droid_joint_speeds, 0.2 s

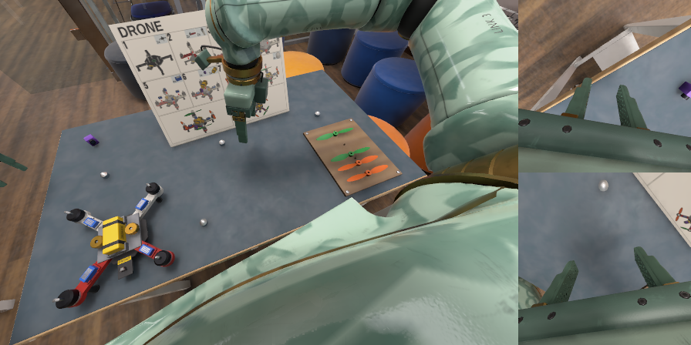R joints 111 41 -96 116 132 -107 58, 439 -156 126, 0 0 -100, 77 -64 0, 81. L joints 80 39 -49 60 110 -133 -83, 609 396 79, 0 0 -100, 61 -80 0, 37. Torso joints 277. Base. Head -29 60. Camera 149 -31 435, 44 -24 -87, -48 -88 0

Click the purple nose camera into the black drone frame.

[0.01, -0.01, 0.00, 0.02, 0.01, 0.00, 0.03, 0.26, -0.01, 0.02, 0.00, 0.03, 0.02, 0.00, 0.01, 0.66, 0.000, 0.014, 0.128, -0.57, 0.00, 0.00]
